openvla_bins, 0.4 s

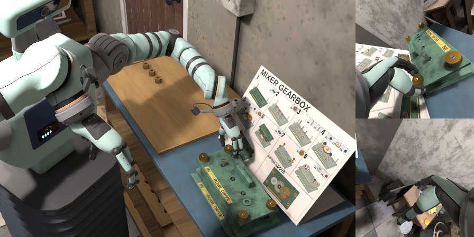R -115 87 719, 0 76 65, 80 39 -45, 81, tips 13 -10 103, 18 89 104, 3 90 105. L 162 95 1290, 0 76 66, -61 -52 60, 39, tips 13 -14 104, 20 -66 105, 5 -65 106. Base. Camera 1848, 0 -76 -65

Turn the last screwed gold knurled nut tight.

128 128 128 128 128 128 255 128 128 128 128 128 128 128 128 128 128 128 128 128 128 128 113 128 126 128 128 131 128 128 130 128 128 128 128
